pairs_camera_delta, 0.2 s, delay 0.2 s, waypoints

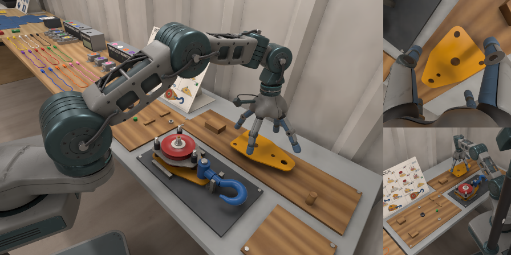R 242 34 741, 6 86 51, 71 -39 58, 147, tips 0 -85 160, 107 0 150, 0 80 161, -108 0 151. Base. Camera 540, 5 -80 -60

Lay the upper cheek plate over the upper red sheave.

rotation rx=-0.1 ry=+0.1 rz=+0.2 grip=+14 thumb thumb_x=+0 thumb_y=-7 thumb_z=-3 index index_x=+14 index_y=+0 index_z=-10 middle middle_x=+0 middle_y=+14 middle_z=-4 ring ring_x=-15 ring_y=+0 ring_z=-12 | base forward=+0 left=+0 turn_left=-0.1
